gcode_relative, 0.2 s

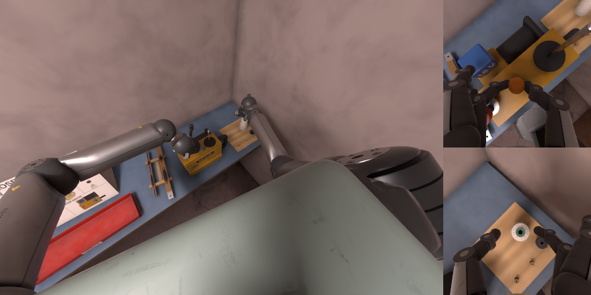R 672 -446 133, 43 -27 -86, -52 -86 1, 58, tips 0 -39 145, 23 103 129, 0 37 147, -23 102 129. L 536 -69 194, 42 -21 -88, -55 -84 -6, 20, tips 0 19 144, 23 -78 145, 0 -19 146, -23 -79 144. Base. Camera 118 -31 843, 47 -22 -85, -41 -91 0

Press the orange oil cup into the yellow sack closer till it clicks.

T1 G91 G1 X0.0 Y0.0 Z0.0 A0.0 B0.0 C0.0 S59.0
T2 G91 G1 X-0.4 Y0.2 Z-1.6 A0.0 B0.0 C0.0 S5.2
T2 M100 (thumb) 0.0 1.1 1.1
T2 M100 (middle) 0.0 0.2 -1.0
